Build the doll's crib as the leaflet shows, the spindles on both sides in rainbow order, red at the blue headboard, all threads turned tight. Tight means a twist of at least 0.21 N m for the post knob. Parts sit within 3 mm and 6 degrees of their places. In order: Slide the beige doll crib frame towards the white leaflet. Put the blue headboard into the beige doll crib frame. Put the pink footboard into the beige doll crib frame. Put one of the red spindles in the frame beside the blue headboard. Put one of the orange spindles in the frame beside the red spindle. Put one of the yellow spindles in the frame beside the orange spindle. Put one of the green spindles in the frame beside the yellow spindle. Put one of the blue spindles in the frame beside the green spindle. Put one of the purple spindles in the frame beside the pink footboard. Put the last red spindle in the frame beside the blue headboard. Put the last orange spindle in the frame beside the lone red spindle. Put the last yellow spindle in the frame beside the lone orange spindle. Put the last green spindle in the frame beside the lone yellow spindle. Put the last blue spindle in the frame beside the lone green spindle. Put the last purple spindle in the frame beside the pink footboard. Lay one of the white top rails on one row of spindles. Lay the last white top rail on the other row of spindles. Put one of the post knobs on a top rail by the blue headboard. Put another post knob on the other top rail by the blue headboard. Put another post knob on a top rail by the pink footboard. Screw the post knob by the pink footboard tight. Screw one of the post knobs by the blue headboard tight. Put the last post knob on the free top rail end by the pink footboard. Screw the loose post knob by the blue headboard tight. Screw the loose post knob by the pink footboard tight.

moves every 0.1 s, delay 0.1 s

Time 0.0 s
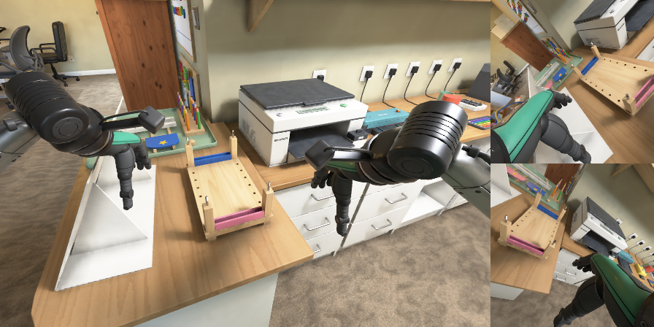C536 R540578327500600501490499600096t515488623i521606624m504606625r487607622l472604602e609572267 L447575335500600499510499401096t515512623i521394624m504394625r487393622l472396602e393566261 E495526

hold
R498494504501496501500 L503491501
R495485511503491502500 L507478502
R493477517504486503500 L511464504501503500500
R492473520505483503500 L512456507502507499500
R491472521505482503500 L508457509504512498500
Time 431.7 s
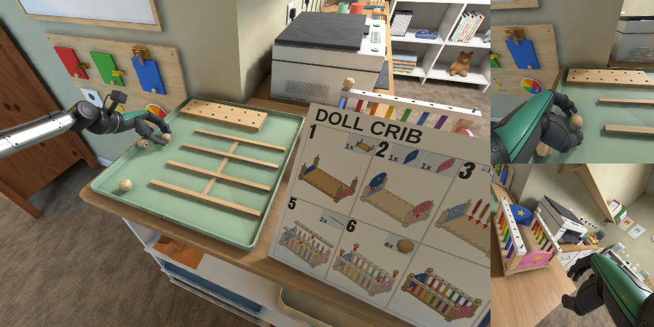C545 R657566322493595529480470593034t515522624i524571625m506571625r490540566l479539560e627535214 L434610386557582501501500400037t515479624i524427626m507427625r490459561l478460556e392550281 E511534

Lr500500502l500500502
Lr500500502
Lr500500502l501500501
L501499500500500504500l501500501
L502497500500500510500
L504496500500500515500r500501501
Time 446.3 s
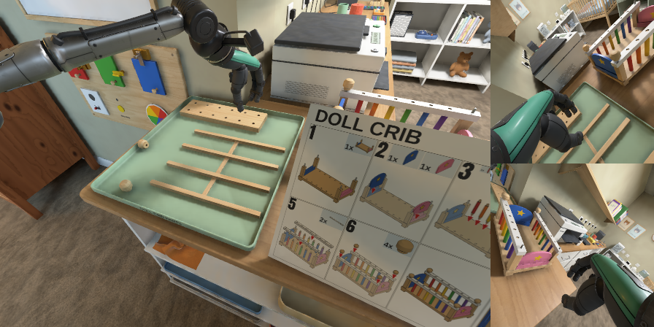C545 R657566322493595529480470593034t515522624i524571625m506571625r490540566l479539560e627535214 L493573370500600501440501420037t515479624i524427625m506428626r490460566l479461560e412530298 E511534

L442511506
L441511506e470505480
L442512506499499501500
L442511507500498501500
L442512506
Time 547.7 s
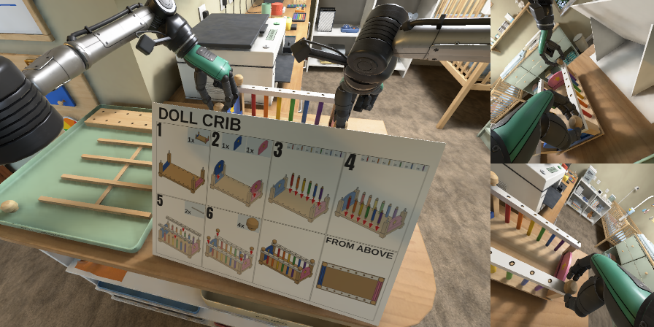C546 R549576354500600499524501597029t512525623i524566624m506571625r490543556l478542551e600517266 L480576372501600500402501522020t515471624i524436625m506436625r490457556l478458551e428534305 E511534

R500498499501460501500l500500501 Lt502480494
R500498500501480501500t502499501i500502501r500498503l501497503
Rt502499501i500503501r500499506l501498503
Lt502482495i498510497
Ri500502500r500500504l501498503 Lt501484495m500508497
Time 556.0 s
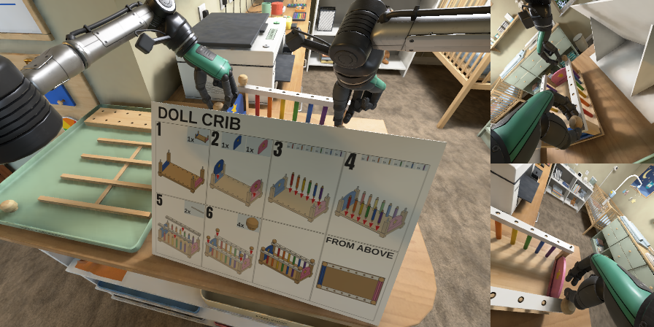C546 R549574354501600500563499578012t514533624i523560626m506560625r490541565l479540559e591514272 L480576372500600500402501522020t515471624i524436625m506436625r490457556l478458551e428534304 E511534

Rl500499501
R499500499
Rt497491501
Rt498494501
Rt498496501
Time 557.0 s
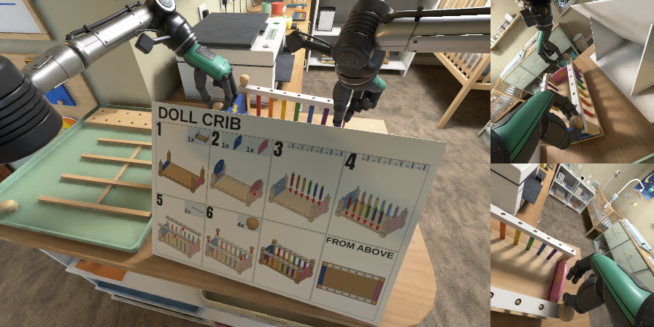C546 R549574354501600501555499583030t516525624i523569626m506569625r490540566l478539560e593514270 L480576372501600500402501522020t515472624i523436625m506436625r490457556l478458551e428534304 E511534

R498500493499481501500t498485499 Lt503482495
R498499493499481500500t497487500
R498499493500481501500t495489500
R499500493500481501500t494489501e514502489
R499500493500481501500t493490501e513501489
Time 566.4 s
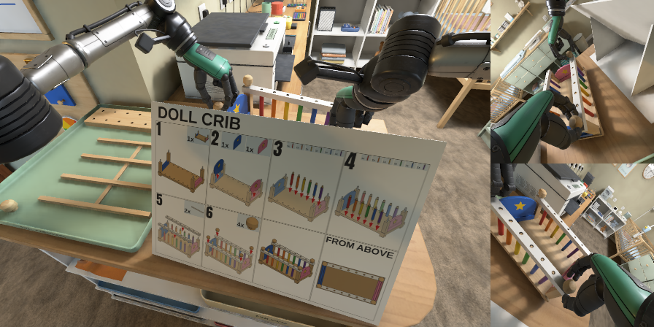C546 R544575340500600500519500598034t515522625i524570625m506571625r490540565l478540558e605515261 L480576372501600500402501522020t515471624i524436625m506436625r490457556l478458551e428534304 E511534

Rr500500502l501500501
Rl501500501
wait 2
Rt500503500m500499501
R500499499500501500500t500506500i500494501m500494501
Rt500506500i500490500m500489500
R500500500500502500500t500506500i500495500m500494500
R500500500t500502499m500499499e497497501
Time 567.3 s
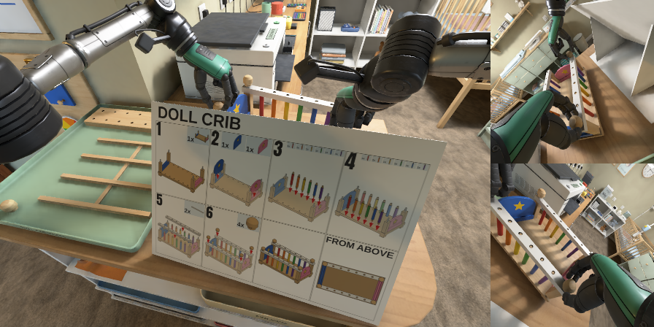C546 R544575340500600500520500598023t515527625i524564626m507565626r490540566l479540559e605515261 L480576372500600500402501522020t515471624i524436625m506436625r490457556l478458551e428534304 E511534

R500500499500502500500t502516495i499493498m499493497r500500499l500500499e498495500
Rt503530489i498486495m499486494r500500497l500500497e500497499
Rt504536484i497482493m499482491
R500499500m499483492r500500497l501500498
Rt504535485i497482493r500500497l501501498
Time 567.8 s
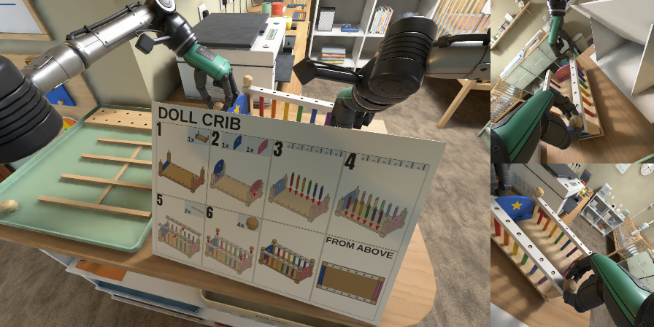C546 R544576340500600500522500597019t515529624i524563625m505564625r490540563l479540556e604514261 L480576372501600500402501522020t515471624i524436625m506436625r490457556l478458551e428534304 E511534

Rt504534486i497482494r500500497l501501498
Rt504532486i497483494r500500497l500500498
Rt504530488i496486495m501485494r500500497l500500498
R500499500500509500500t503527490i496487496m501487495l500500498
R500499500500525500500t503526491i497488496m501488495r500501498l500501498
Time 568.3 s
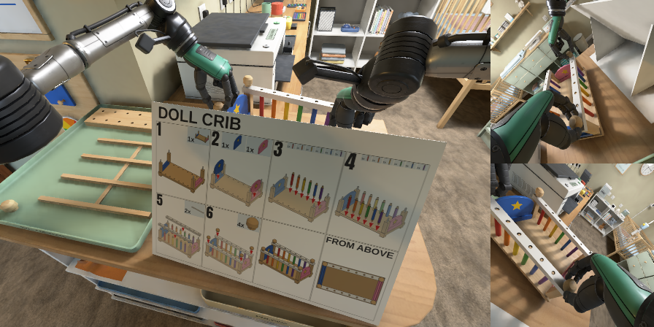C546 R544576340500600500523500597019t515529624i525562625m506564625r490540559l479540553e604514262 L480576372501600500402501522020t515471624i524436625m506436625r490457556l478458551e428534305 E511534

R500499501499538499500t503525491
R500499501499543499500t505523492i498489496m499488495l500501499e467494524
R500499500500534499500t509522493i497491497m499488495r499501499l500501499
R500499499500518499500t512521493i497492497
R500498499500506500500t515521494r500501499
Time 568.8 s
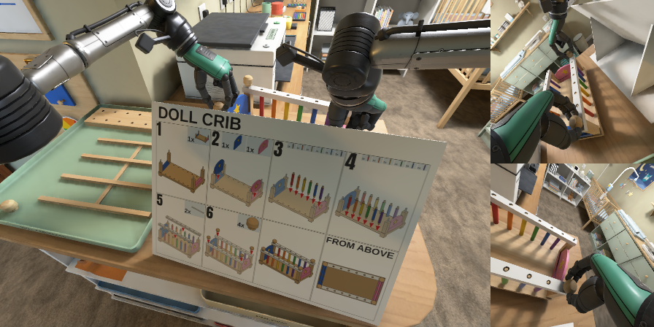C546 R544576340500600500572500570018t507530623i525561625m506564625r490541557l478542551e592513270 L480576372501600500402501522020t515471624i524436625m506436625r490457556l478458551e428534304 E511534

Rr500502499
Rt514522493i498488496
R498499501t511517495i498491497m499492497
R498499501500499500500t504506499i499497499m500497499r500499500
Rt500499500i500501500m500501500
R498499501500498500500t500499500i500502500m500502500
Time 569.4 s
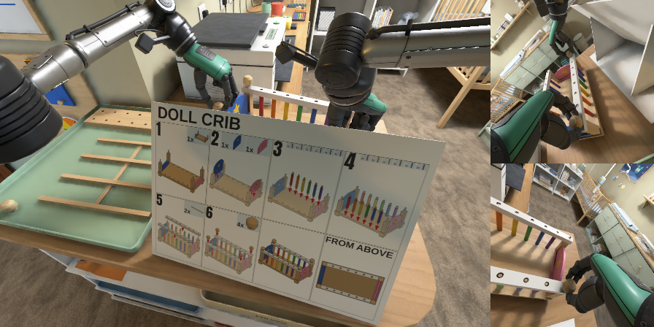C546 R544576340500600500573501568020t508529624i524564625m506563625r490542556l478542551e592513270 L480576372500600500402500522020t515471624i524436625m506436625r490457556l478458551e428534305 E511534

R498499500500498500500t501499500i500502500m500502500
R499499500500498500500t501499500i500502500m500502500
R500499499500495500500t502495500i500505500m500505500r500499502l500499501
R500500499500482500500t505494500i500505500m500506500r500499504
R500500499500467500500t505497500m500503500l501498505e524501482
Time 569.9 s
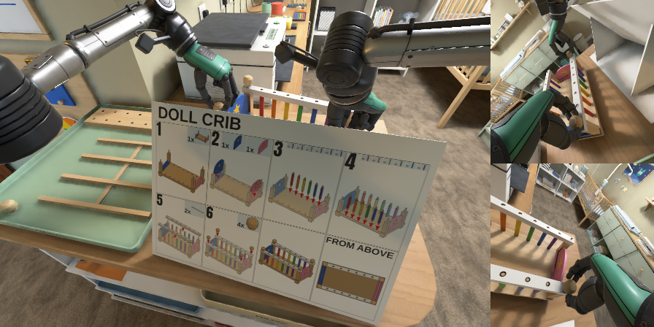C546 R544575340500600499565500576032t510523624i524569625m506570625r490541558l478541552e595513269 L481576372501600500402501522020t515471624i524436625m506436625r490457556l478458551e428534304 E511534

R501500499500459501500r500499506l500499503
R501499498500460501500t502501501l501499505
R500499499501473501500r500500504l500499504
Rt501501500r500500502l501499504
Rr500500502l500500502
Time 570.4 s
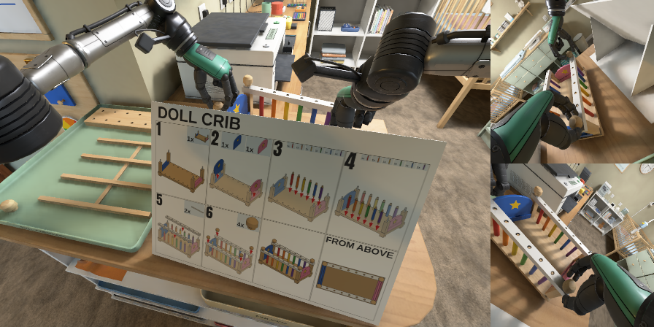C546 R544575340500600500519500598033t514523625i524571625m506571625r490540565l479539559e605515261 L480576372500600500402500522020t515471624i524436625m506436625r490457556l478458551e428534304 E511534

R500500499500500500500t501500500
hold
hold
Rt500502500i500498500m500498500
R500499500500501500500t500508500i500492500m500492500
R500499500500502500500t500505500i500495500m500495500
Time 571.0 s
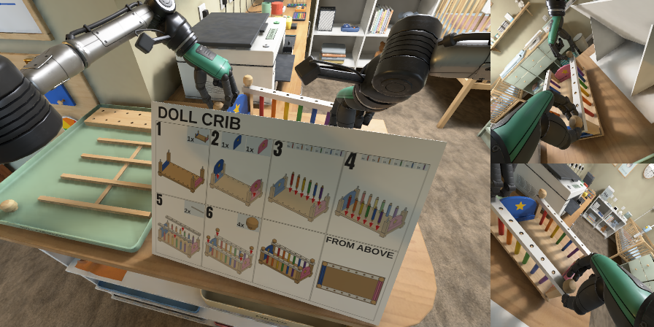C546 R544576340500600500519500598031t515524625i524569625m506570625r490540566l479539560e605515261 L480576372500600500402501522020t515471624i524436625m506436625r490457556l478458551e428534304 E511534

R499499500500502500500t500505500i500494500m500495500
R499500500500502500500t501507498i499496499m500496499
Rt502522493i498490497m500489496r500501498l500500498
R500500499500501500500t504535485i497484494m499483492r500500497l501500497
Rt505537483i497483493m499483491r500500497
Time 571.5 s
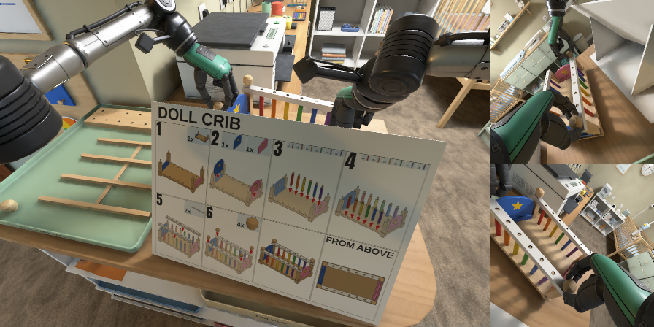C546 R544576340500600500522500598021t515528624i524563625m506564626r490540565l478539558e604515261 L480576372500600500402501522020t515471624i524436625m506436625r490457556l478458551e428534304 E511534

R500499500t505536484i497482493m499482491r500500497l501501497
Rt505535485m500483492r500500497
Rt504534486i498483494r500500497l500500498
Rt504532486i498484494m500485493r500500497l500500498
Rt504531488i498485495m499485494l500500498
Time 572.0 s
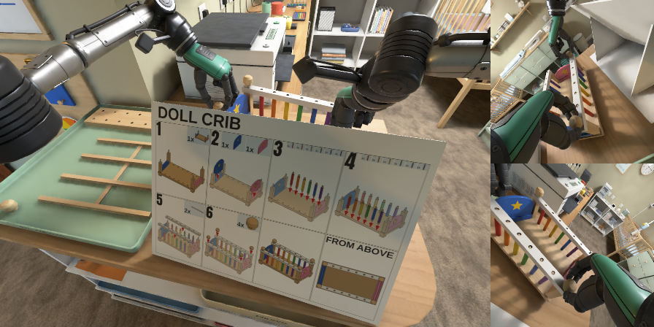C546 R544576340500600500522500597020t515529624i524563625m506564625r490540560l479540554e604515261 L480576372500600500402501522020t515471624i524436625m506436625r490457556l478458551e428534304 E511534

R499499500500506500500t503528489i498487495m499487494r500501497l500501498e495496503
R499499500500517500500t503527490i498487496m500487495l500501498
R499499501500526500500t503526490i498488496m500488495
R499499501500529499500t505526491r499501499l500501499e477493517
R499499501500530499500t508525491i498490496
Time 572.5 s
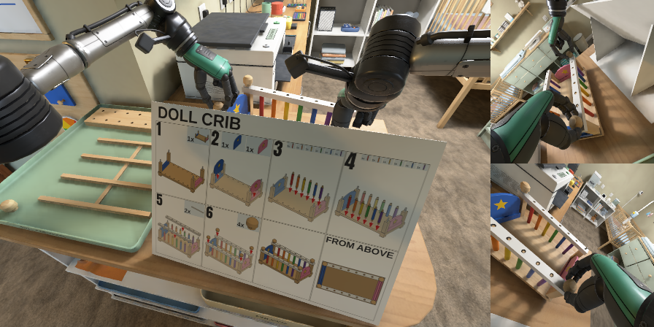C546 R544576340499600500545501589019t510529624i525562625m506565625r491541557l479541551e599513266 L480576372501600500402501522020t515471624i524436625m506436625r490457556l478458551e428534304 E511534

R500499501500531499500t510524492i497491497r499502499
R500499501500524500500t513524492
R499498501500513500500t515524492
hold
hold
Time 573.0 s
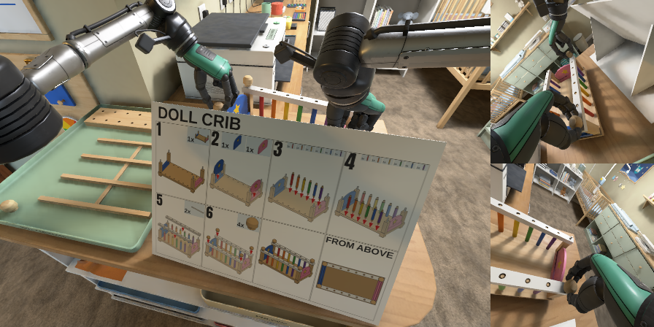C546 R544576340499600500574500567019t509530624i524561625m505565626r490543556l478542551e591513271 L480576372500600500402500522020t515471624i524436625m506436625r490457556l478458551e428534304 E511534

hold
R500499500500500500500t507512497i499495498m500493497
R500499500500499500500t499500500i500499500m500499500
Rt499499500i500501500m500501500
R500500500500499500500t500499500i500502500m500501500
R500500500500498500500t501499500i500503500m500502500
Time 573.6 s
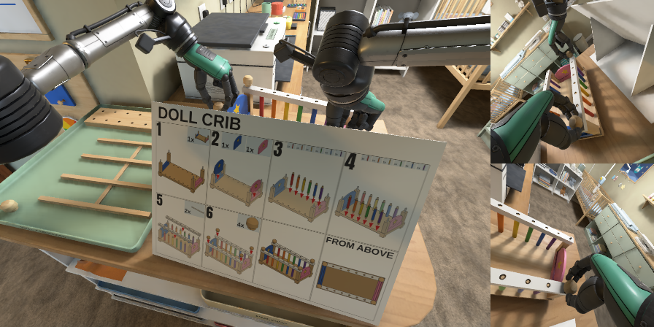C546 R544576341499600500573501568024t508527624i524563625m505567626r490543556l478542551e592513271 L480576372501600500402501522020t515471624i524436625m506436625r490457556l478458551e428534304 E511534

R500500499500496500500t501498500i500503500m500503500
R500500499500488500500t503495500i500506500m500505499r500499504l501498502e508497493
R500500499500478500500t505495500m500503499l501497503 Lt503483494i498510497m500507498
R501499498500472500500t505498500r500498507l500498505
R501498498500470501500i500502500m501500500
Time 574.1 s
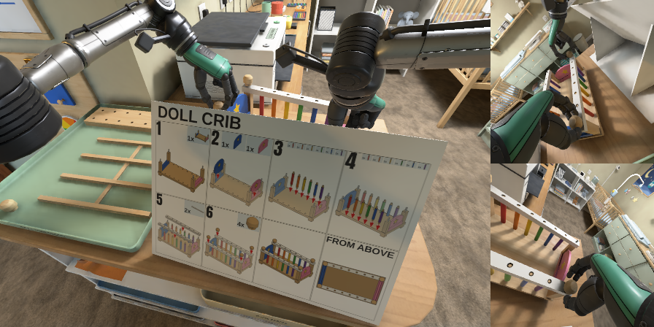C546 R544575340500600499553501585034t513522624i524570625m505571625r490541561l479539554e597513267 L480576372501600500402501522020t515471624i524436625m506436625r490457556l478458551e428534304 E511534

R501499498500470501500r500501503
R500500499501472501500r500500502l501500502e519503483 Lt503481495i498511497
R500500499501482500500r500500502 Lt503481494
Rl501500502
Rr500499501l500500502 Lt502482495
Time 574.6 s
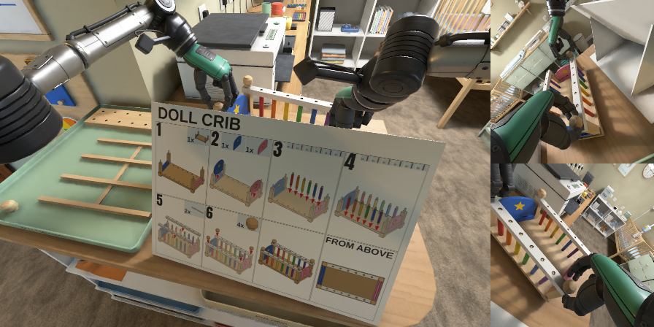C546 R544576340500600500519500598034t514522624i524571625m506571625r490541565l479539558e605514261 L480576372501600500402501522020t515471624i524436625m506436625r490457556l478458551e428534305 E511534

Lt502484495i498510497
Lt502485495m500506498
Li498509497
Rt501505500i500496500m500495500 Lt502486496m500505498
R500499500500501500500t501510500i500490500m500489500 Lt502484495m500506498
Rt501504499i499499500m500498499 Lt502483495i499510497m500507498
R500499500500502500500t501515496i498494498m499494497r500501498l501500498 Lt503482495
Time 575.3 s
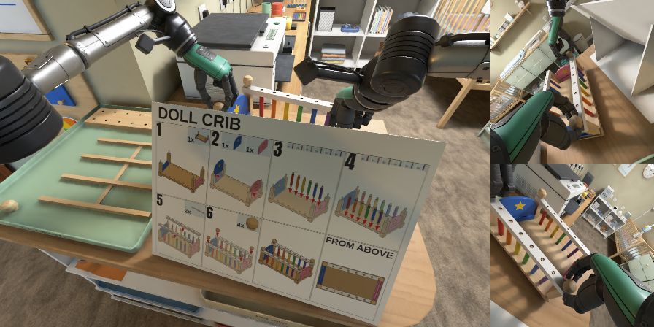C546 R544576340500600500520500598024t515527624i524565625m507566626r490540566l478539560e604514261 L480576372501600500402501522020t515471624i523436625m506436625r490457556l478458551e428534305 E511534

Rt503529489i498489496m499488494r500500497
R500499500500502500500t504537484i498484495m499483493r500500497l501500497
Ri498485495r500500497
Rt505537483i498483494m500483493r500500497l501500497 Lt502484495
Rr500500497
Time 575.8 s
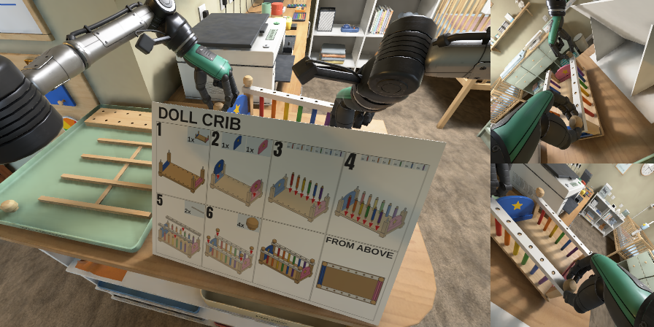C546 R544576340500600500522500598019t515530624i523563624m506564624r490540561l479539556e604514261 L480576372501600500402501522020t515471624i524436625m506436626r490457556l478458551e428534305 E511534

Rr500500497l500500498 Lt502485496i498509498m500506498
Rt504537483r500501497l500500498
Rt504536484i497485495l500501498
Lt502486496i499508497m500505498
R500500500500502500500t504534485i497486495m498485493r500501498l500501499 Lt502487496
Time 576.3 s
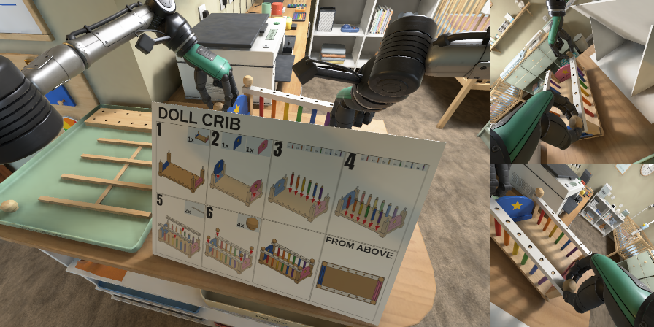C546 R544576340500600500522500598019t515529624i524563625m507564624r490541558l479540552e604514261 L480576372501600500402501522021t515471624i523436626m506436626r490457556l478458551e428534305 E511534

R499500501500512500500t503533486i498486495m498485494l500501499 Lt502488496
R499500501500522500500m499486494r500501499 Lt502487496
R500500501500528500500t505532486i498487495r499502499l500501499 Lt502484496i498509498m500506498
R500500502500530500500 Lt502481494i498510497m500507497
R500500502499531499500t509531487i498488496e474496518 Li498511497m500508497
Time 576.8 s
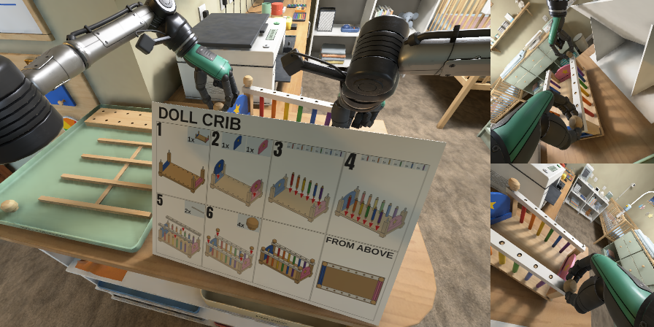C546 R544576340499600500554500584019t509530623i524562624m506565625r490543556l478542551e598513267 L481576372501600500402501522020t515471624i523436625m506436625r490457556l478458551e428534305 E511534

R500499501499529499500
R500499501500519499500t515531487m500484493 Lt502483495i499510497
R500499500500509500500 Lm500507498
Rt518530488i497491496 Lt502484495
Rt519529489i497491497
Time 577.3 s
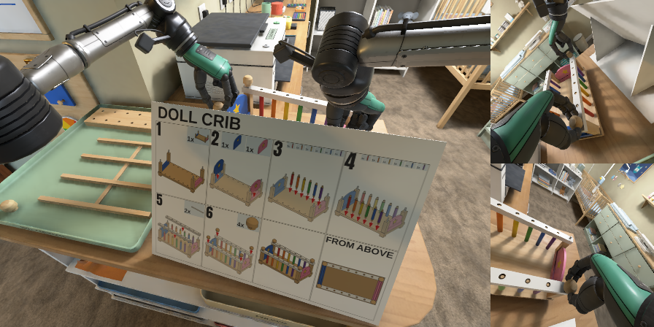C546 R544576340499600500574501567018t506531623i525561624m507565625r490543556l478542551e591513271 L480576372501600500402501522020t515471624i524436625m506436625r490457556l478458551e428534305 E511534

Rt520529489m498485494 Lt502485495i498509497
Rt510515496i498495498m499492497 Lt502486496m500506498
R500500501500500500500t496501499i500499500m500499500
R501500500500499500500t491500499i501500500m501500500 Lt502485496
Rt493500499i501501500m501501500 Lt502484495
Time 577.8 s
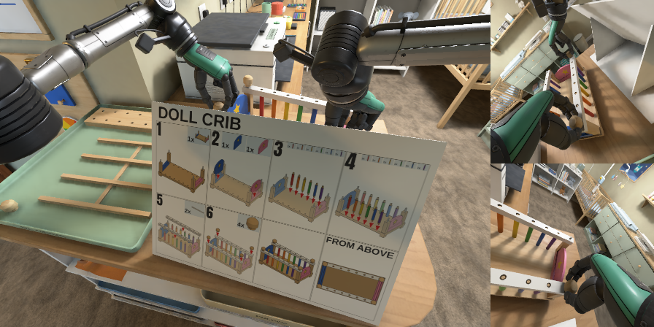C546 R544575341499600500574501567022t509527624i525561624m507567625r490543556l478542551e591513271 L481576372501600500402501522021t515471624i523436625m506436625r490457556l478458551e428534304 E511534

R500500499500498500500t497500499i500503500m500502499
Rt499499499i500503500m500502499
R500500500500492500500t503494500i500507500m500505500r500498504l500499503
R501499499500482500500t506495501i499505501m500503501r500499504
R501499498500474500500t507497502i499504501m499501501r500498507l501498506e521501485 Lm500507497
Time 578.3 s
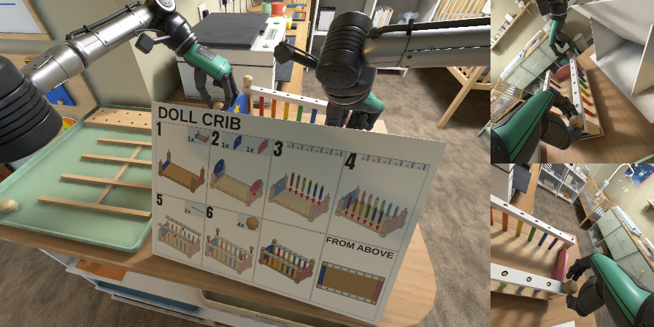C546 R544576340500600499565501576032t509523623i525568625m507571625r490542559l478541553e594513269 L480576372501600500402501522020t515471624i523436625m506436625r490457556l478458551e428534304 E511534

R501499498500471500500t505500501i499502501 Lt502484495i499510497
R501500498500470501500r500501503l500500503
R500500499500470501500t502501500r500500502l500500502e521504481 Lt502483495
R500500499501477501500t501500500r500500502
R500499499501488500500
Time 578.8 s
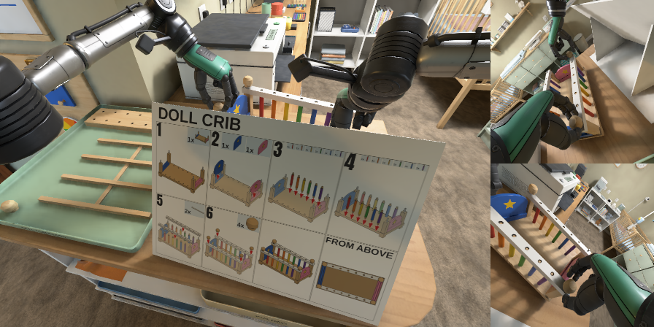C546 R544576340500600500522500598033t514523624i524570625m506571626r490541565l478539558e604515261 L480576372501600500402501522020t515471624i524436625m506436625r490457556l478458551e428534305 E511534

Rr500499501l501500501
hold
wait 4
Lt502486496i498508498m500506498
R500499500500499500500 L500499499500499500500t501494499i499503499m500503499
R500499500500498500500 L500499499500498500500t500501500i500499500m500499500
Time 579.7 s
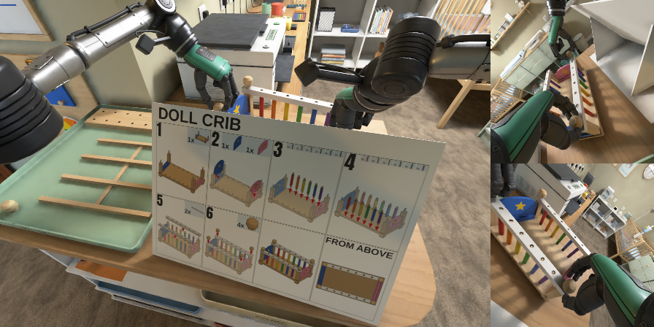C546 R544576340500600500518500598033t515523624i524570625m506571626r490540566l479539559e605515261 L480576372501600500402501521021t515472624i523436625m506436625r490457556l478458551e428534304 E511534

R500500500500498500500 L500500499500498500500t500501500
R500500499500498501500 L500500499500498500500t500501500i500498500m500498500
R500500499500495501500 L500500500500495500500t500502500i500498500m500498500
R500499499500478500500 L499499501500478500500t500504500i500496500m500496500
R500500500500460500500 L499499501500459500500
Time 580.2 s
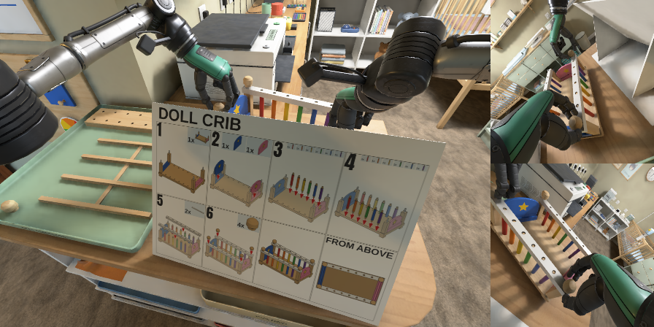C546 R544576340500600499505501600033t515523624i524570626m506571626r490540566l479539559e607516259 L481576372500600500400500508028t515475624i524432625m506432625r490457556l478458551e423534303 E511534

R501499500500452501500 L499498500500450499500t500502500m500497500r500501502l500501501e451494480
R501499499500452501500e511514491 L500497499501450498500i500499500r500502506l501502505
R501499500501453501500 L500498499501452498500i500499500r500502504l500502504
R500499501501453502500e501525505 L501498499500453498500r500502506l501502504
R500499500500457502500 L501499499500452498500r500501505l501501504
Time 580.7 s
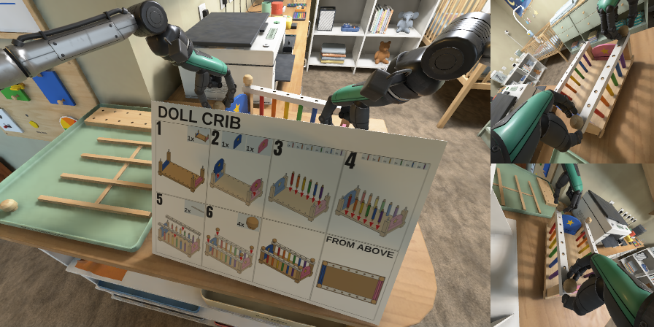C546 R544575340501600500437501577033t515523624i524570626m506571626r490540566l479539559e612525256 L480576372500600500423500437033t515477624i524430625m506429625r490459560l478460555e406529295 E511534

R500499500500472502500 L501499499500450499500
R500499500 L501500499499451499500r500500502l500500503
R500500500500498500500 L501499500500466499500r500500501
R500500499 Lr500500501
L499500500500497501500
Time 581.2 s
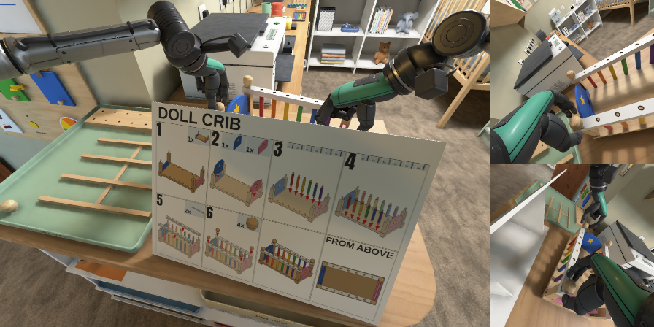C546 R544576340500600500415500553033t515523624i524570626m506571626r490540566l479539559e610529259 L480576372501600500484501401033t515477624i524429625m506429625r490460566l479461560e408525296 E511534

hold
hold
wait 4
R500500500500501500500t500505500i500495500m500494500 L500499499t500495500i500505500m500505500
L500499499500501500500t500490500i500510500
R500500499500502500500i500494500m500494500 Li500505500m500505500
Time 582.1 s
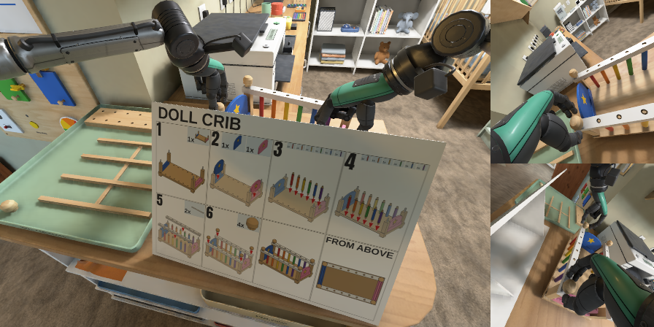C546 R544576340500600499416500554028t515525624i524568626m506568626r490540566l479539559e611529258 L480576372500600500484500401028t515475624i524432625m506432626r490460566l479461560e408524296 E511534

Rt500501500i500496500 L500500500500502500500t500501500i500501500m500506500
R500500500500502500500t501511497i499495498m500494497r500500499l500500499 Lm500503500
R501500500t503523492i498490496m499489494r500500497l500500497 L500500500500502500500t502485495i499510497m500506497r500500499l500499499
R501499500500499500500t503527490i498488496m499487494 Lt503472491i498515496m499510495r500500497l501500497
R500499500500497500500t503522493i499490497m500489496r500500497l501501497 Lt503471489i498515495m499511494l501499497
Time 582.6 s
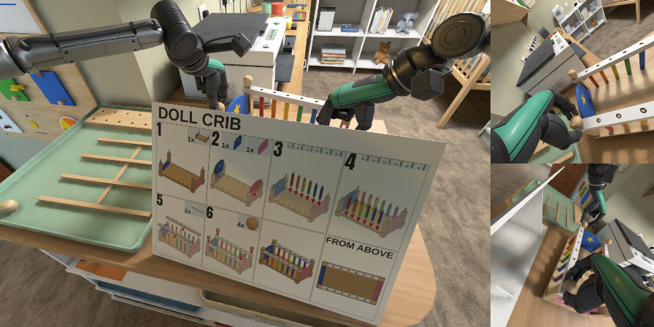C546 R544576340500600499417500555020t515529624i524564625m506564625r490540564l479539557e611529258 L480576372500600500481500402021t515472624i524436625m506436625r490460565l478461559e408525295 E511534

R500499500t503523492i498489496m500488495r500500497 Lt503472490r500500497
Rt502521493i498490497m500489496l501501498 Lm500511495r500500497l501499497
Rt501514496i499494498m500492497r500500497l500500498 Lr500500497
Rt501513496m500493497l500500498 Lm500510496r500500497l500500498
Rt501512496i499494498r500501497l500500498 Lt503473490r500500497l500500498
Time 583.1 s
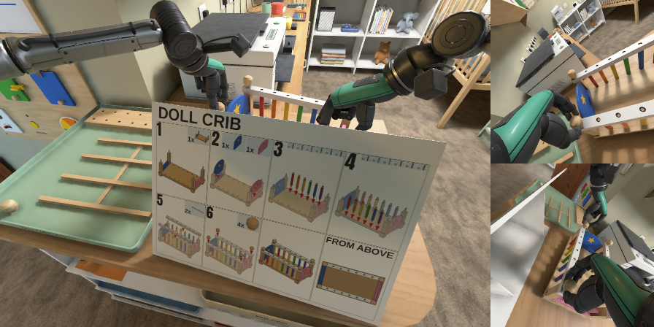C546 R544576340500600499415500553021t515529624i524564625m506564625r490540560l479540554e611529258 L480576372500600500481500402019t515471624i524436625m506437624r490460560l479460554e408525295 E511534

Rt501511497i499495499m499494498l500501498 L500500500500511500500e497498498
Rt501512497m499493498 L499500500500529500500t503474490r500499498l500499498
Rt501515496i499493498m500492497r500501499l500501499 L499500501500544501500
L498500502501549501500t503472489i497516495m500511495r500499498
Rt501516496i499492498m500491497r500501499 L498500502501544500500t503471488m500512495r499499499l500499499
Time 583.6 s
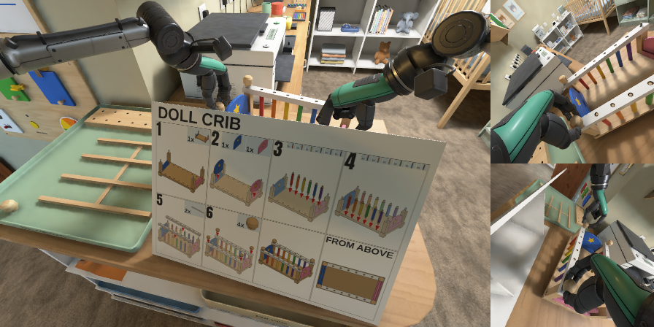C546 R544576340500600499415500553021t515529624i524564625m506565625r490541557l478541551e611529258 L480576372500600499442499419019t515470624i524436625m506437625r490459557l479459552e405528294 E511534

Rt501515496r500501499 L499500502501526499500m500511495
Lt502471489i497517494r500499499
Rt500513497r499501499 L499500501500502500500t501472489r500498499
Rt500512497i499493498m500492497
Ri499494498 L499500501500500500500t500474490i497516495m499510496
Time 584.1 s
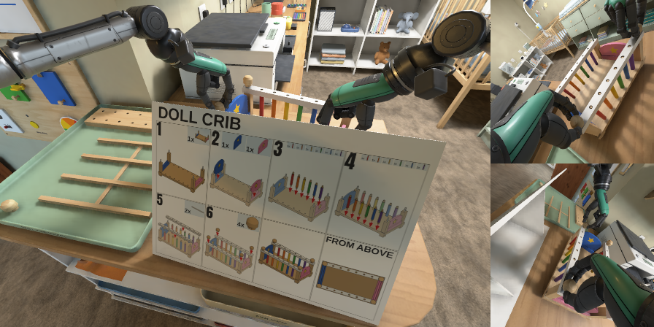C546 R544576340500600499415500553021t515529624i524564625m506564626r490542556l478542551e610529259 L480576372501600500419501441019t516470624i525436626m506437625r490457556l478458551e406530295 E511534

Rt500511497i499495498m500493497 Lt500476491i497514495m499508496
L499500501500499500500t500489497i499506498m500504498
Rt500510498i499495499 Lt500501500i501500500m501500500
Rt500511497 L499500501500498501500t500501500i500499500m501499500
L499500500500498501500t500501500i500498500m500498500
L500500500500498500500t500501500i499498500m500497500
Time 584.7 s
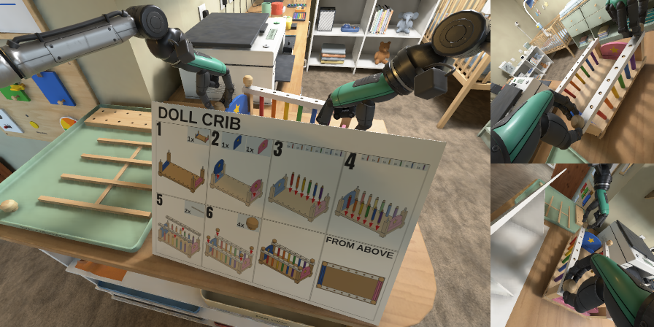C546 R544576340500600499415500553021t515528624i524564625m506565625r489543556l478542551e611529258 L480576373500600500420500440023t517473624i525433626m507436625r490457556l478458551e406530295 E511534

L500500500500497500500t500503500i500497500m500496500
L500500499500485500500t499506500i499496500m500495501r500501502l500502504
L501499498500468500500t499504500r500502506l500501503e495486495
L501498497499456499500t499502500r500501504l501502505
L501498498499451499500t499500500r500502506l500500503
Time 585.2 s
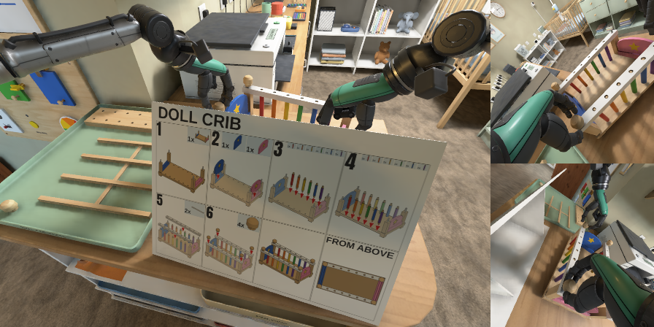C546 R544576340500600499415500553021t515528624i524564625m506565625r489543556l478542551e611529258 L480576372500600499448500415033t516478624i524429626m507430626r490458560l478460555e405526294 E511534

Rt500510498m500494498 L501499499500458499500l500500503
L501500500501476500500i500501500l500500502e509491504
Lr500500502
Ll501500501
Rt500509498 L501499499l501500501
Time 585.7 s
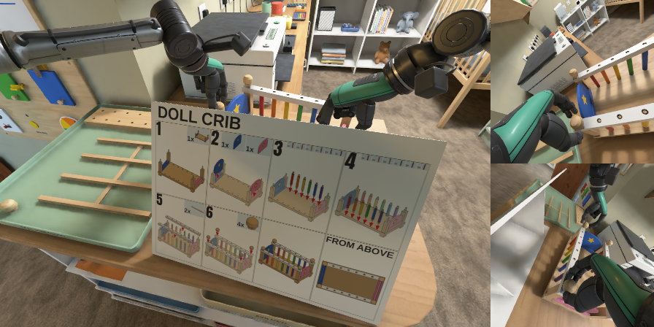C546 R544575340500600499415500553021t515528624i524564625m506565625r489543556l478542551e611529258 L480576372501600500484500401033t515478624i524429626m507430626r490460565l478460558e408522295 E511534

Ri499496499 Lt500498500i500504500m500503500r500500501l501501502
Lt500492500i500507500m500506500
Rt500508498 Lt500490500i500507500
L499500500500501500500t500495500i500507500m500506500
Rm500495498 L500500500500502500500t500495499i499505499m500503499
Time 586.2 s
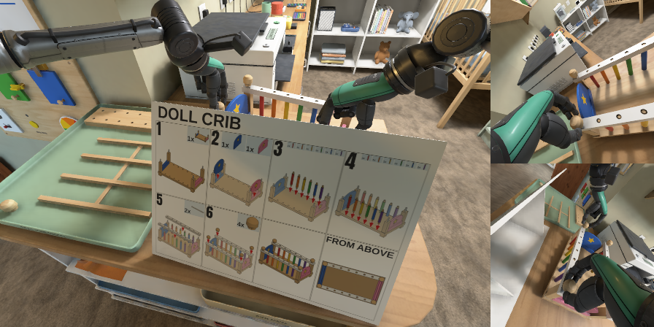C546 R544575340500600499415500553021t515528624i524564625m506565625r489543556l478542551e611529258 L480576372501600500483500401022t515473625i525436627m507436626r490460566l479461560e408522295 E511534

L500500500500502500500t502480493i498512495m499509495r500500497l500500498
L500500499500502500500t503468487i497517493m499514493
Lt503470488r500500497l501500497
Lt503469487i497518494m500514494r500500497l501499497
Lr500500497
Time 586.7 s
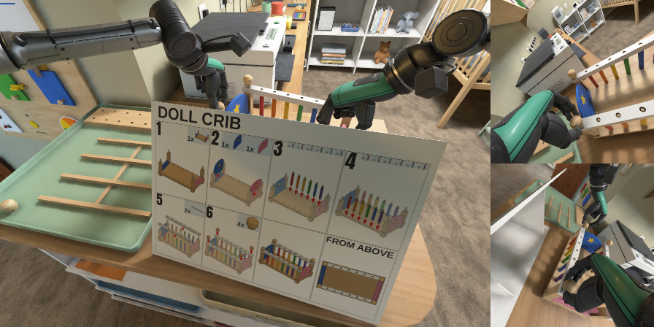C546 R544575340500600499415500553021t515528624i524564625m507565625r489543556l478542551e611529258 L480576372501600500481500402019t515470624i525436626m507437625r490460562l479461556e408523295 E511534

Lt503470488r500500497l500500498
Lt503472489i496517494m499513495r500500497l500500498
Lt502474490i496516494m499512495l500500498
Lt502476491i497515495m499511496r500499497l500499498
L500500500500509500500t502477492i498514495m499510496l500499498
